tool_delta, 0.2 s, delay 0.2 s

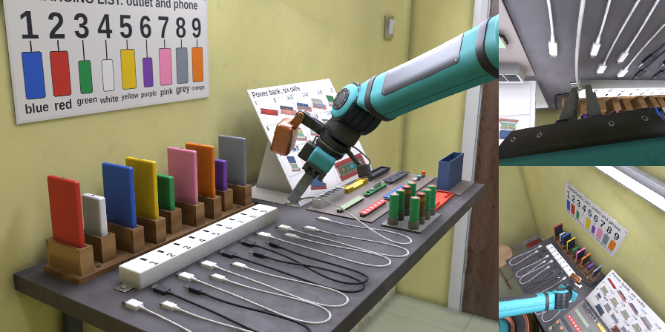R 95 323 1075, -53 84 14, -25 1 -97, 15. Base. Camera 384, 0 23 97, 100 1 0

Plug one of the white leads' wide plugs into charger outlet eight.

R482517500485533469485 B500500500
